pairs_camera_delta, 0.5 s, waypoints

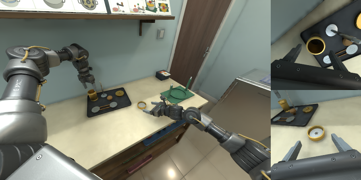R 100 125 676, -64 -2 77, 69 -44 57, 94. L -363 -14 728, 1 79 61, 94 20 -28, 85. Base. Camera 553, 0 -79 -61

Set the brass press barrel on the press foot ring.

R: position x=-24 y=-1 z=+28 rotation rx=-0.1 ry=-0.1 rz=+0.0 | L: position x=-1 y=+28 z=+22 rotation rx=-0.1 ry=-0.3 rz=+0.1 | base forward=+0 left=+0 turn_left=+0.0
